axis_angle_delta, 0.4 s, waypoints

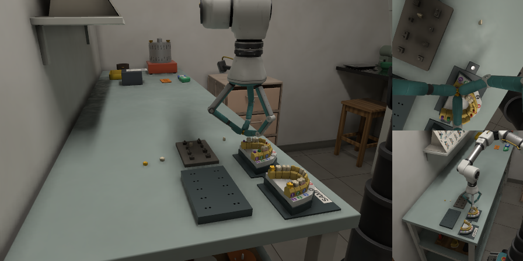R 399 -72 45, 0 -2 -100, -100 2 0, 6, tips 0 -9 166, 8 4 167, -9 5 167. Base. Camera 606 518 311, -15 -92 -36, -99 16 -1

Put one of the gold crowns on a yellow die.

position: -0.2 0.4 -0.4; rotation: 0.05 0.02 -1.00 4.3; gripper: 0.0; thumb: 0.0 0.2 -0.1; index: -0.5 -0.3 -0.3; middle: 0.5 -0.3 -0.3
base: 0.0 0.0 0.0
